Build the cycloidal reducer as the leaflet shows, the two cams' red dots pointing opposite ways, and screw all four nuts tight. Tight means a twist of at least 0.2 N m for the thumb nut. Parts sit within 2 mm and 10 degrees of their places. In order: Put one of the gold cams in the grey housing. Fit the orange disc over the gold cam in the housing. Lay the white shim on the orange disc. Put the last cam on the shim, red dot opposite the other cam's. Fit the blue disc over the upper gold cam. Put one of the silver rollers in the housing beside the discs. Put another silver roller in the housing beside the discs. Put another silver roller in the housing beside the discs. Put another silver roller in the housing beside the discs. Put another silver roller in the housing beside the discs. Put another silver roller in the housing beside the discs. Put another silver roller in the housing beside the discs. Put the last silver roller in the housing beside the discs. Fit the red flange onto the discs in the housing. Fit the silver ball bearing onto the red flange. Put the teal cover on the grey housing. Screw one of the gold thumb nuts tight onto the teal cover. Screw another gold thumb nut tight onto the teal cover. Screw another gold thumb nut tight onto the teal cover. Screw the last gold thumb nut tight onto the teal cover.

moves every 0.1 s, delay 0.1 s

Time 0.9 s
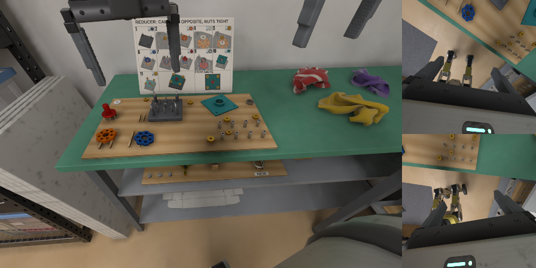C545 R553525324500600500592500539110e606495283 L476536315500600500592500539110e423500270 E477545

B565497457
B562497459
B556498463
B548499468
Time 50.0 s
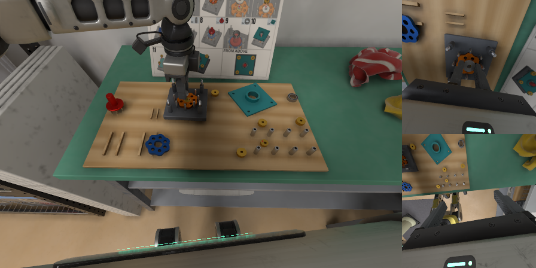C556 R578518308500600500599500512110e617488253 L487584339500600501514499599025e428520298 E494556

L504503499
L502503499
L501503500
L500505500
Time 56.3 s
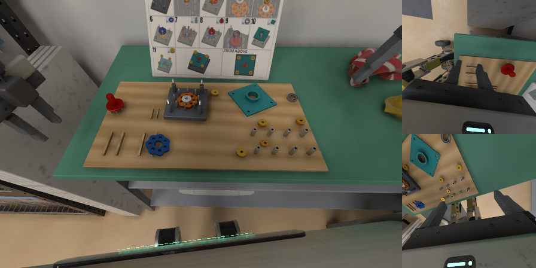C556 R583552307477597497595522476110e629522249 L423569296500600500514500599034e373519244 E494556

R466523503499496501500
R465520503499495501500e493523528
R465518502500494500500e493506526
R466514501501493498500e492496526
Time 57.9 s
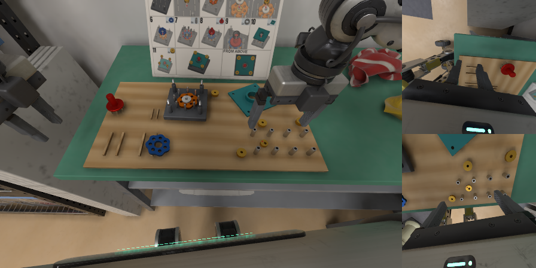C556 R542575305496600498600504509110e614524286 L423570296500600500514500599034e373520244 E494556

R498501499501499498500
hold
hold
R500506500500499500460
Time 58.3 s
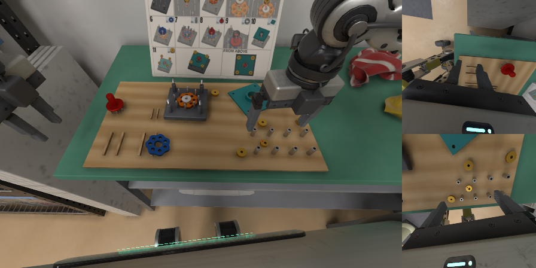C556 R542575305500600500599500511110e612522288 L423569296500600500514500599034e373519244 E494556

R500513500500499500460
R501524500500500500460
R501530500500500500460e500508500
R500527499500500500462
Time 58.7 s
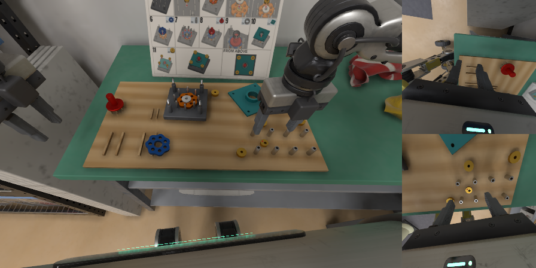C556 R542581305500600500599500512070e612525288 L423569296500600500514500599034e373519244 E494556

R500518500
R500509500
hold
hold
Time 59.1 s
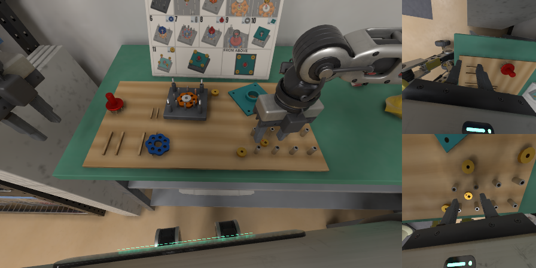C556 R542589305500600500599500512049e612527288 L423569296500600500514500599034e373519244 E494556

hold
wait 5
R499504500
R499508501500499500500
R499508501
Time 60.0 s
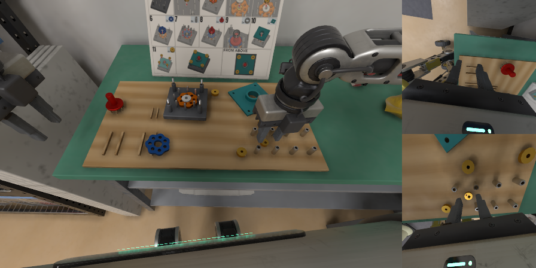C556 R542589305500600500599500512032e612527288 L423569296500600500514500599034e373519244 E494556

R500507500
R500507500
R500507500
R500505500
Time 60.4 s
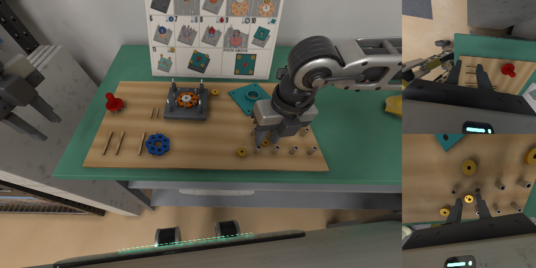C556 R542593305500600500599500513032e611528289 L423569296500600500514500599034e373519244 E494556

R500504500
R500503500
hold
hold
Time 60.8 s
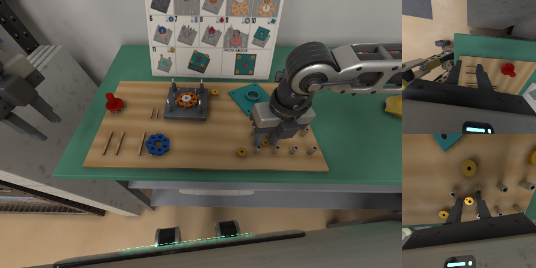C556 R542594305500600500599500513032e611529289 L423569296500600500514500599034e373519244 E494556

R500500500500500500468
hold
hold
hold
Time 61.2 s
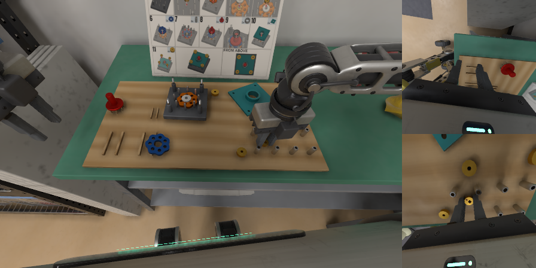C556 R542595305500600500599500513019e611529289 L423569296500600500514500599034e373519244 E494556

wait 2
R500492500
R499483501
R495469504500498500500
R488459508500495500500
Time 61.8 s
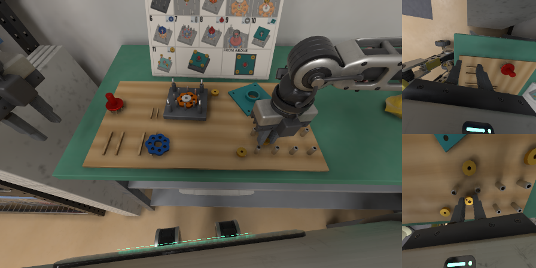C556 R541591305500600500599500513019e611528289 L423569296500600500514500599034e373519244 E494556

R476459516500491500500
R464467523500487500500
R457481528500484500500
R454492529500483500500e453491531
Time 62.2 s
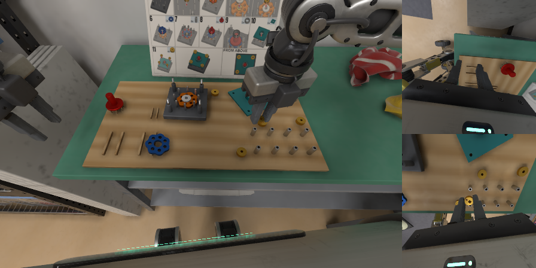C556 R532576312500600500597500524019e602522297 L423569298500600500515500599034e372520246 E494556

R453498531500483500500
R452500532501483500500
R452502531501482501500
R453503531501482501500
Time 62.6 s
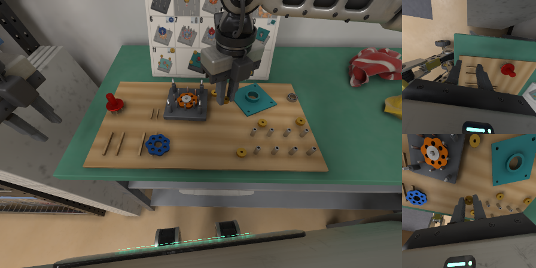C556 R512573324501600499588500548019e582520309 L423569296500600500514500599034e373519244 E494556

R456512529501484501500
R460522526501486500500
R471524520501489500500
R483520513501493501500
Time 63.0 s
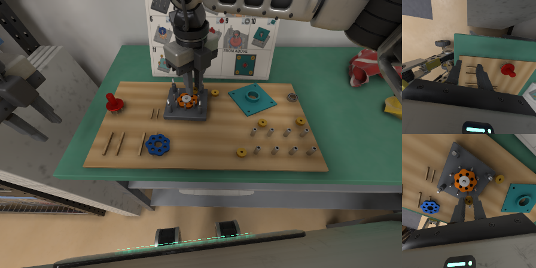C556 R493578336501600499573500568019e561523313 L423569296500600500514500599034e373519244 E494556

R493512507501497501500
hold
R500501500
hold
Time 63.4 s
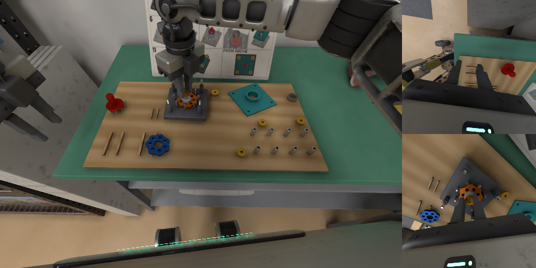C556 R488583339500600500569500572019e556526314 L423569296500600500514500599034e373519244 E494556

hold
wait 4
R500503501
R500506501
R499508501
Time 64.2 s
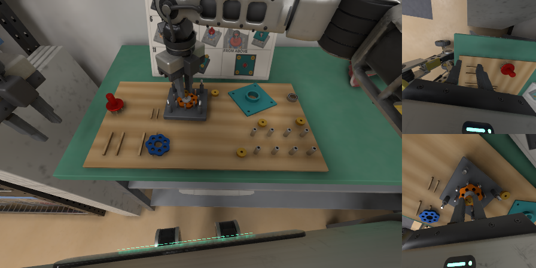C556 R488583339500600500569500572019e556526314 L423569296500600500514500599034e373519244 E494556

R499508500
R500507500
R500507500
hold
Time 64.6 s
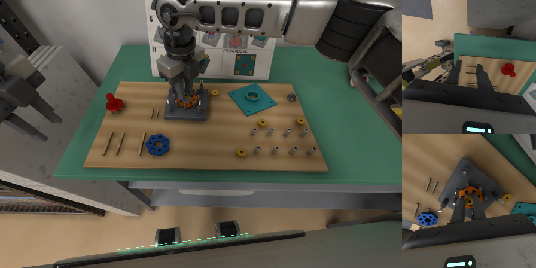C556 R488587339500600500569500572019e555527314 L423569296500600500514500599034e373519244 E494556

hold
R500501500
hold
R500501500500500500515
R500501500500500500507
hold
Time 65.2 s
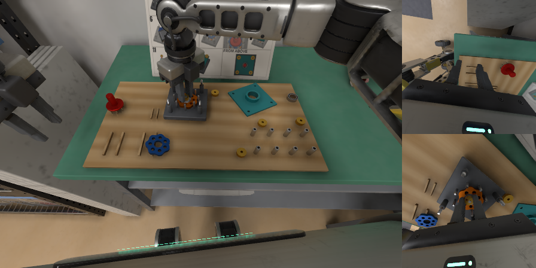C556 R488588339500600500569500572027e555528314 L423569296500600500514500599034e373519244 E494556

hold
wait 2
R500495500
R501489500 L501500500500500500540
R506480497 L506502500499502500500
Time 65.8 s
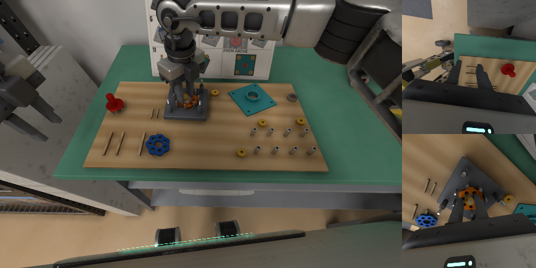C556 R488587339500600500569500572026e555528314 L423569296500600500514500599034e373519244 E494556

R513474494 L513505501499505501500
R525469488500502500500 L525509502499509503500
R536469482500503500500 L536512503498512504500
R544474479500503500500 L544515504497515505500e523492549
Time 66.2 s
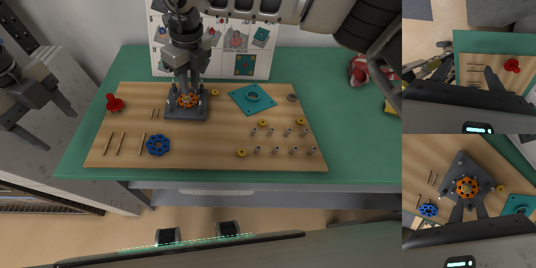C556 R494577337500600500570500572026e562522313 L429571297498600499521501598074e375518250 E494556

R547481477499503500500 L548516505498517505500e532491553
R549489475499504500500 L549516505498517505500e537493552
R549495475499504499500 L549516505499517505500
R549499475499504499500 L548516505499517505500
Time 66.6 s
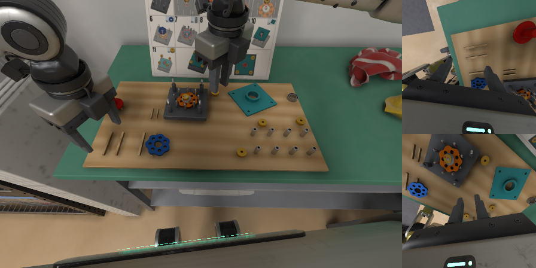C556 R513568327499600501573500568026e583519308 L448578299490599497543508590074e388515273 E494556

R549501476499503500500e546500471 L546517505499516505500
R549501476499503500500 L539516505500514504500
R549500475500504500500 L531514503500511503500
R548500475500504499500 L518510502500506502500
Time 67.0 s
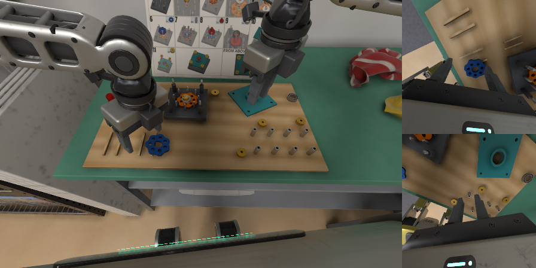C556 R532568321499600500577500564026e601519299 L465585305481598499563513577074e405516295 E494556

R548501476499503499500 L508506501
R545502477499503500500 L502502500501501500500
R541502480499503500500
R530502485
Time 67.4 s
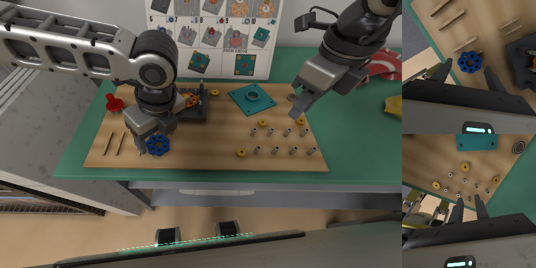C556 R552568308500600500579500561026e620522277 L473588302479598500566514574074e414518293 E494556

R518502491500501499500
R508501496500501499500
R503500499
hold
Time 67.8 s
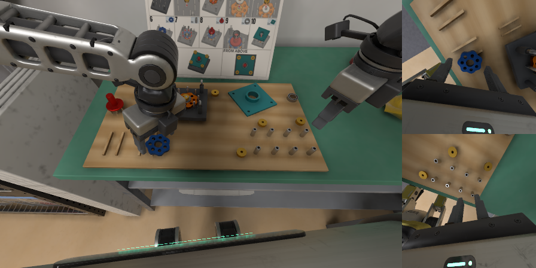C556 R563569303500600500581500558026e625524266 L473588302479598500566514574074e414518293 E494556

hold
hold
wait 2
L500504500
L500508500
